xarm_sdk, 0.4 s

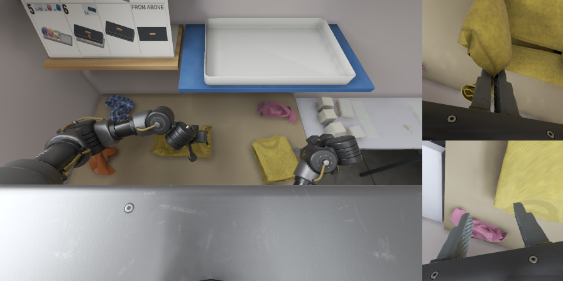R 396 -395 888, 47 1 -88, -51 82 -27, 55. L 452 44 866, 43 -30 -85, 19 95 -24, 6. Base. Head 0 64. Camera 112 1 1519, 44 0 -90, 0 -100 0
right.set_servo_cartesian([396.3, -395.2, 888.3, -163.3, 22.7, -141.2])
right.set_gripper_position(422)
left.set_servo_cartesian([452.2, 43.8, 865.7, -164.3, 27.8, 176.1])
left.set_gripper_position(48)
base.move(0.0, 0.0, 0.0)
head.move(0.1, 63.9)

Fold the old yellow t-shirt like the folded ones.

right.set_servo_cartesian([396.5, -395.9, 888.0, -163.3, 22.7, -141.2])
left.set_servo_cartesian([454.4, 81.7, 865.0, -155.6, 27.4, 176.8])
left.set_gripper_position(10)
